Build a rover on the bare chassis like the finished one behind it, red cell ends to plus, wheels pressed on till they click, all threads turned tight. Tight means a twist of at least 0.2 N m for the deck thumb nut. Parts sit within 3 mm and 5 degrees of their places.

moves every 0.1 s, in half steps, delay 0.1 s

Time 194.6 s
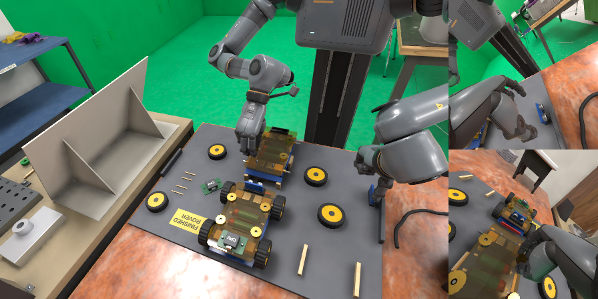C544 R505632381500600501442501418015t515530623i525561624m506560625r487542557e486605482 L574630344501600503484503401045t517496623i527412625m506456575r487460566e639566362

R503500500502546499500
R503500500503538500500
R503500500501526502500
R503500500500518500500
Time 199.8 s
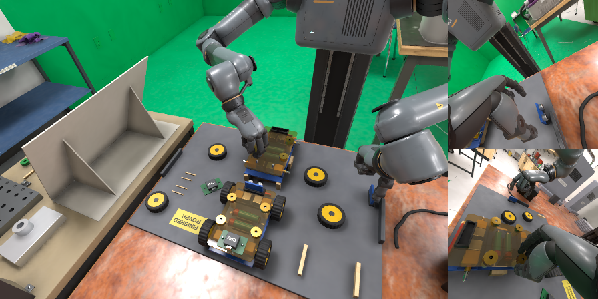C544 R505632382500600500557500418020t517528624i525564625m506564625r487540567e476592487 L574630344501600503484503401045t517496623i527412625m506456575r487460566e639566362

Rt502518495i499492497m500488496r500500497
Rt503524491i499488495m500485494
Ri499488496r500500497e484470500
Rt502524491i499488496m500486494r500500497e470438498
R502500499r500500497e468426495
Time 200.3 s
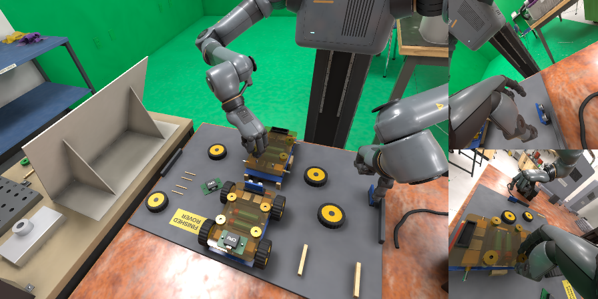C544 R505632382500600500557500418016t517530623i525562624m506562624r487540564e474590487 L574630344501600503484503401045t517496623i527412625m506456575r487460566e639566362

R503500500502500499500t503527490i499486496m500485494r500500497e474428493
Rt503526490i499488496m500486494r500500497e478428492
Rt502524491m500487494e482430491
Ri499489496r500501497e487434490
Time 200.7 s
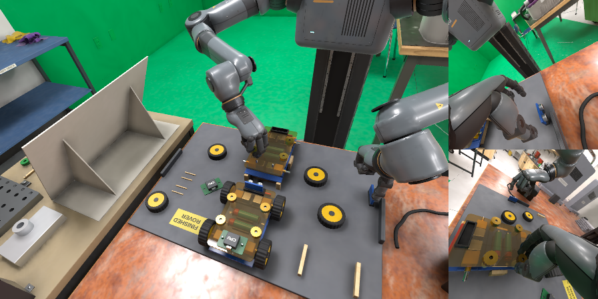C544 R505632381500600501557500418016t517530623i525562624m506561624r487540560e468574485 L574630344501600503484503401045t517496623i527412625m506456575r487460566e639566362

Rt503526490i499488496m500486494e492438486
Rt503529488i499487495m500485493e494438487
R501502502t504533486i499485494m500483492r500501499e497440484
Rt504534485i499484494m500482492e501442482 Le500498500
